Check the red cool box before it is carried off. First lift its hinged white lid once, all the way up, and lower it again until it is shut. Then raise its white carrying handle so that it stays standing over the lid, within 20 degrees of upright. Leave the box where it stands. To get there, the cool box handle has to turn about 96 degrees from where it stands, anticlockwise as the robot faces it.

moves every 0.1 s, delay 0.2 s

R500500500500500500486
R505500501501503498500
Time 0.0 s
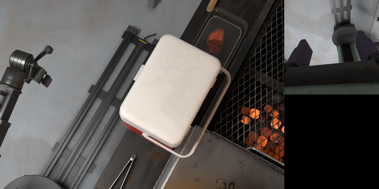C578 R401845345500600500586500450094e393796322

R512500503501509496500
R521500505502515494500
R528499507504520491500
R532498507505523489500
R533497507506523489500
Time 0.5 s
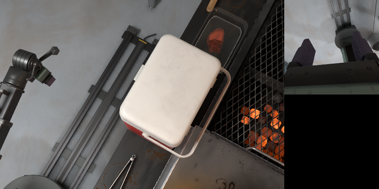C578 R410845347509600502573495432080e396796323

R535496507507523489500
R535495506507524489500
R535494506508523489500
R535493506510523489500
R535492505511523489500
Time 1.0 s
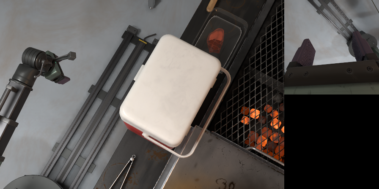C578 R429842351531595506535494406080e404796325

R535491505512522489500
R536490504512521489500
R536489504513520489500
R535488504515520489500
R535487503516520489500
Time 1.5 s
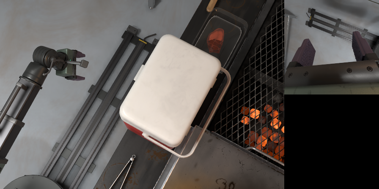C578 R449837354553585508494514401080e412796327

R535486503516519489500
R535485503517518489500
R535484502518517489500
R534483502519516489500
R534482502519515489500
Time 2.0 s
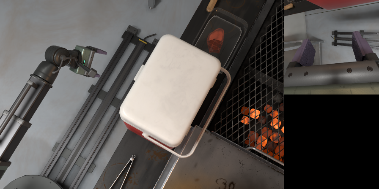C578 R468830355572569510466547419080e421796328

R534482502520514489500
R532481502521513490500
R531481502521512490500
R527483502518509491500
R520487501514506493500
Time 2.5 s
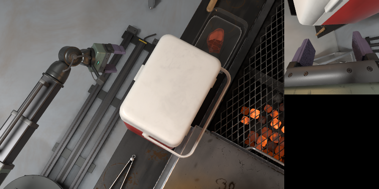C578 R486820356586550512461580454080e431796329

R512491500509503496500
R505496500504501498500
hold
hold
R499501500
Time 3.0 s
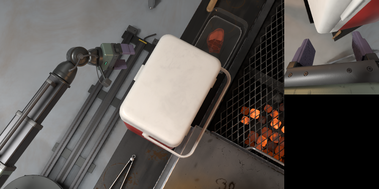C578 R492816356590542514464588469080e435796329

R499506500e499506501
R500513500e500513501
R500518501e500518501
R500518501e500519501
R500513500e500513500
hold
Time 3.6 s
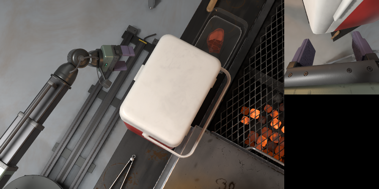C578 R492823356590542514464588469080e434803329

hold
hold
hold
R511503498496501501500
R522506495493501503500
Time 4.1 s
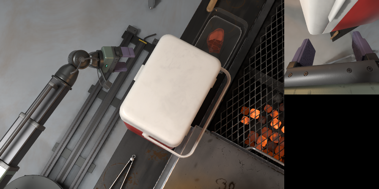C578 R492825356590542514464588469080e434804329

R526505492494501502500
R523502489497501501500
R516499491500501499500
R509495494502501497500
R503492496504501495500
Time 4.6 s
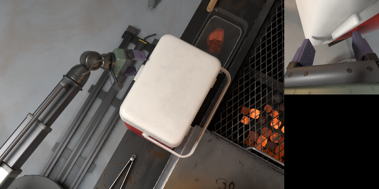C578 R504826352589545508461584463080e445804328

R500490496505502494500
R499489496507502494500
R499487495508502493500
R496486492509503493500
R495487486510503494500
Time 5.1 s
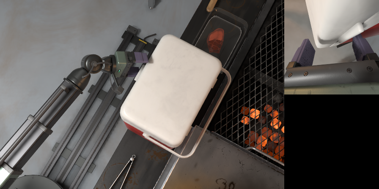C578 R505821350594534510470592474081e444804325

R498489473511503495500
R497491461512503496500
R490495455512499498500
R483498454511496501500
R481499458513493502500
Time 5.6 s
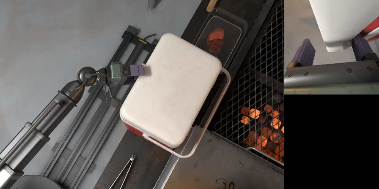C578 R502816334596524513477597497080e438804309

R484500466517490504500
R489501472518488506500
R493501476517488507500
R497501477510488505500
R500500477503488501500
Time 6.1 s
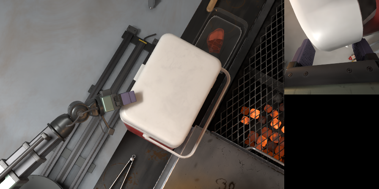C578 R494816316589524538466591522080e432804281

R502500480500490500500
R503500484499492500500
R503501488499492500500
R503500491499492499500
R503500494499492499500
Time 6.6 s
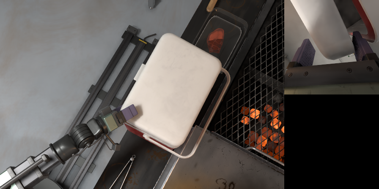C578 R494816306580524555461590517081e435804265

R503500497498490498500
R503499499498488497500
R503498500498486497500
R505494497501482496500
R508489494505479496500
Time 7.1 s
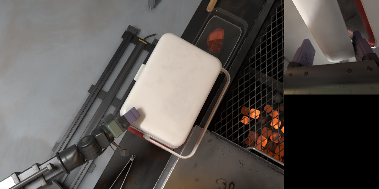C578 R496816305568523569463592507081e441804258

R511484492509478497500
R513481491512478498500
R515480490514479501500
R518480489514479504500
R527478485516483507500
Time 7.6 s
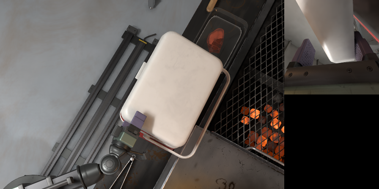C578 R501807300537505593464593509081e460804246

R536476480517488511500
R539477477517491514500
R541478476517494517500
R543479475517498519500
R545482475515502519500
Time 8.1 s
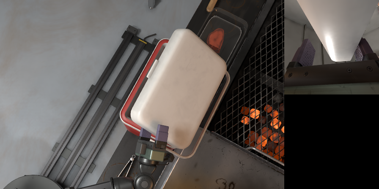C578 R520795289519480596442576527081e486804237

R544489478513503520500
R541495480510502522500
R534499484508501522500
R528501486507501522500
R523503488506500521500
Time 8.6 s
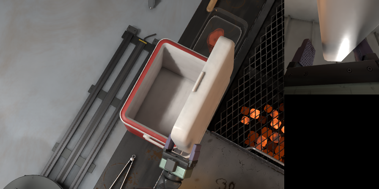C578 R542789276533469589419540544080e501804229

R520504490506500519500
R516504492505500517500
R513504494504500515500
R510504495503500512500
R508504496502501510500
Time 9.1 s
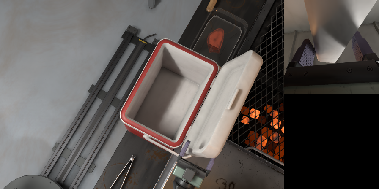C578 R553791270544473586411504546080e507804226

R505503497501501506500
R501501499
hold
hold
R496498503499499495500
R492496505497498489500
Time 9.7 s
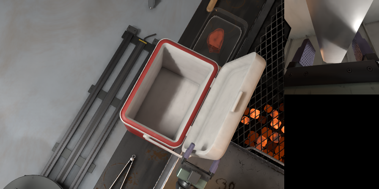C578 R555793269547476585412494547080e507804225

R490495507496499486500
R488495508496499485500
R483495509495498483500
R481496509495499481500
R477497511494499480500
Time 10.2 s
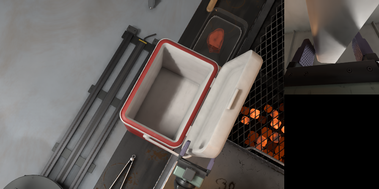C578 R550790273539471588412518545080e506804227

R472498514494499479500
R465501517493498478500
R459505520491497477500
R456511522488497478500
R456517524486498480500
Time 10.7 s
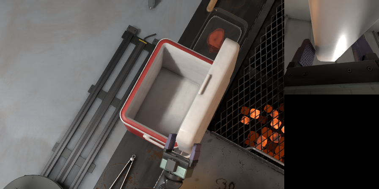C578 R534790280524470592427557538080e496804232

R458519523485500481500
R460520523485503480500
R460521522484505481500
R461521521484507484500
R470520516485513489500
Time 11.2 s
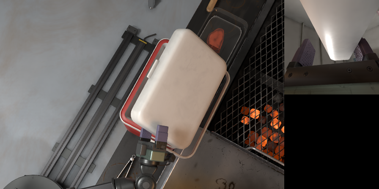C578 R511799294517489598456588518081e475804241

R481518511486518493500
R487517508487521495500
R489517506487522496500
R490517507487522497500
R492516508487522498500
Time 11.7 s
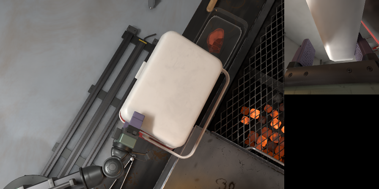C578 R498809301546510588476597501081e450804250

R495511506491520500500
R497505504496517500500
R498502503498514500500
R499502503499511500500
R500502502499509501500
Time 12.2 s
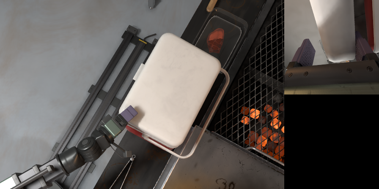C578 R494815304574522564478597492081e436804261

R500501502500509501500
R499500504500509500500
R499500506499509500500
R499501509498512500500
R499500514498516499500
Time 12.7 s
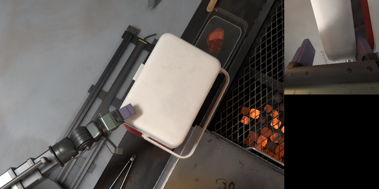C578 R494816306584523549477597494080e432804268

R501499524497518498500
R506499534496518498500
R514500542496514499500
R521501547496509500500
R523502548496505500500
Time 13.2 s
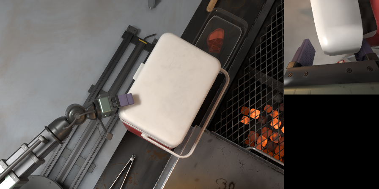C578 R495815318595523522478597495081e432804293

R520502546496502500500
R514502538496501500500
R509502528496500500500
R505501515
hold
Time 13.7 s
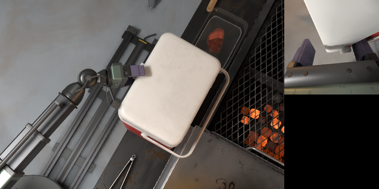C578 R504816342596525512477597489081e442804317

hold
hold
R495501508498500500500
R490503516495501501500
R492506515493500503500
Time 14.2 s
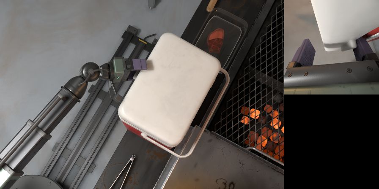C578 R505817345596525512476596487080e442804320

R498508509491499504500
R500509505492499505500
R500510504493498505500
R501510502494498505500
R501509501495499505500
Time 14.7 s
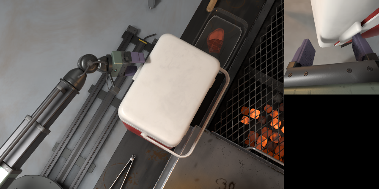C578 R502821351594534510470591473080e442804326

R501509501495499505500
R500508501495498505500
R493508503497498505500
R484507503500497505500
R474507495502497505500
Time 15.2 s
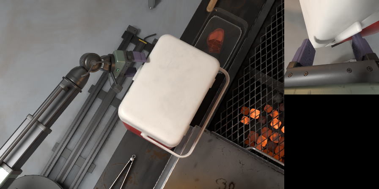C578 R502826352589544509462585464080e443804327

R467509485503497507500
R464513475503497510500
R465517467502497512500
R465520463500495515500
R463521462499493516500
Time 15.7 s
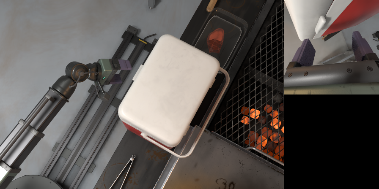C578 R484832342581557516451580465080e430804314

R462521461499490517500
R463520458499488517500
R474516452498488515500
R489513445498490512500
R504509442498493508500
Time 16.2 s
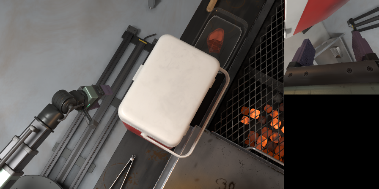C578 R465842319557577528438563453080e421804286

R514505441498496505500
R520504441498497503500
R522503442498497502500
R525502445500494502500
R530500450503491502500
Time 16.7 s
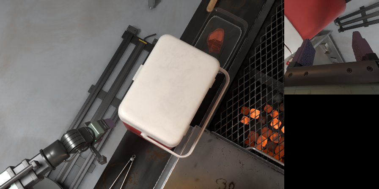C578 R472845286546583531437555445080e428804257

R541497461506488501500
R551494473508486500500
R557491481509487498500
R559489486510488495500
R559487488510489494500
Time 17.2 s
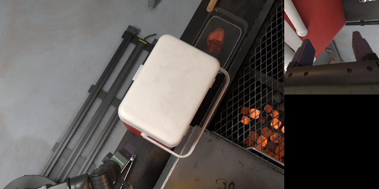C578 R495843267535578551450562439080e454804236

R558487488509489493500
R556486488509490492500
R553485489509492492500
R543487490508494493500
R531490493505496494500
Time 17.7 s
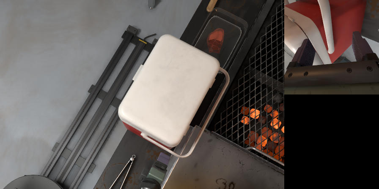C578 R527835260532563571472578444080e486804223

R516495497503498497500
hold
hold
R499500500
hold
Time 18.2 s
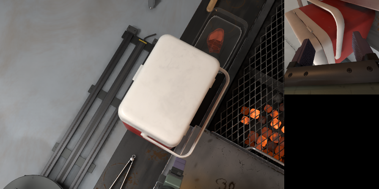C578 R535832258532557575478582447080e495804219

hold
R500502500
R500509500e500509500
R500518500e500517500
R500524500e500521501
R500526500e500522501
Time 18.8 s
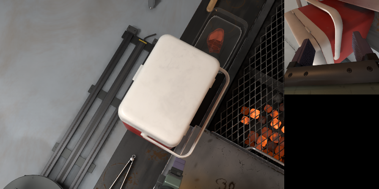C578 R535836258532557575478582447080e495808219

R500524500e500521501
R500519500e500520500
R500511500e500512499
hold
hold
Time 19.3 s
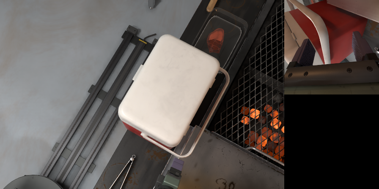C578 R535847258532557575478582447080e495819219

hold
hold
R507500509500498500482
R515500519500495500500
R518501526499495500500
R517502529499496500500
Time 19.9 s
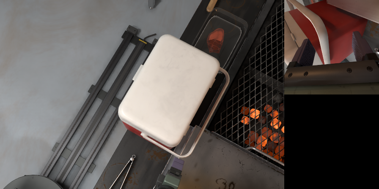C578 R538847261531557576479582447080e499819222

R514504526497498501500
R511506520496499501500
R507499512500501498500
R504490504505502494500
R501485500508502491500
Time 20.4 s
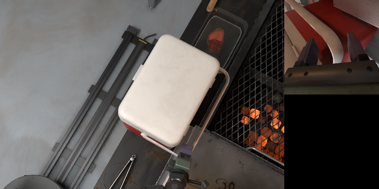C578 R546849274526561575482580442062e508819233

R501483500508503490500
R501483499508505489500
R501482499507506488500
R500480497507506486500
R499478496507507484500
